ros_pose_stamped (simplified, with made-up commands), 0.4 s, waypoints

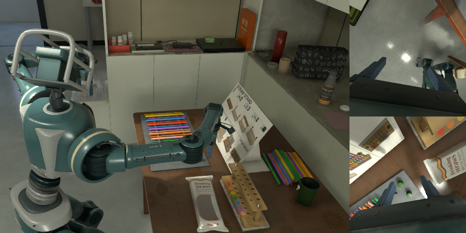R 590 -251 870, 0 0 -100, -80 -60 0, 66. L 353 441 972, 0 0 -100, 0 -100 0, 110. Base. Camera -355 -1002 1766, 59 62 -52, 74 -67 4
right_pose: {position: {x: 0.5901, y: -0.2506, z: 0.8698}, orientation: {x: 0.894, y: -0.447, z: 0.003, w: 0.001}}
right_gripper: {position: 0.0660}
left_pose: {position: {x: 0.3529, y: 0.4405, z: 0.9725}, orientation: {x: -1.000, y: 0.000, z: 0.000, w: 0.000}}
left_gripper: {position: 0.1100}
base: {forward: 0.0000, left: 0.0000, turn_left: 0.000}

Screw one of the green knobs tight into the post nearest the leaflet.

right_pose: {position: {x: 0.5970, y: -0.1918, z: 0.8345}, orientation: {x: 0.962, y: -0.274, z: 0.001, w: -0.002}}
base: {forward: 0.0006, left: -0.0002, turn_left: 0.000}
